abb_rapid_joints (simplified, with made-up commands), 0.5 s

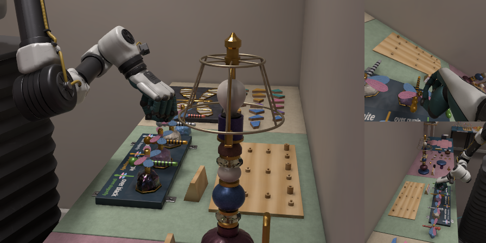R joints -29 23 130 -17 -105 97, 206 -401 123, 0 0 -100, 0 -100 0, 0, tips 17 40 106, 19 50 107, 7 46 60, -10 44 54, -22 43 49. Torso joints 418. Base. Camera -899 -967 526, 87 40 -30, 41 -91 0
MoveAbsJ [-29.4,23.4,129.7,-16.7,-104.6,97.3], v10, fine, tool0;
g_MoveTo 0.0;
Set_thumb [17.2,40.5,105.7];
Set_index [19.4,50.4,106.8];
Set_middle [7.0,45.7,60.1];
Set_ring [-10.5,43.8,54.0];
Set_little [-22.3,42.8,49.2];
Set_torso [418.1];
Set_base [0.0,0.0,0.0];

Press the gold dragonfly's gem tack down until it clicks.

MoveAbsJ [-28.8,22.0,131.4,-18.1,-106.5,95.5], v30, fine, tool0;
g_MoveTo 57.6;
Set_thumb [14.6,-3.1,123.8];
Set_index [14.6,95.9,125.9];
Set_middle [5.9,44.0,73.5];
Set_ring [-10.3,40.6,62.2];
Set_little [-21.2,39.6,58.8];
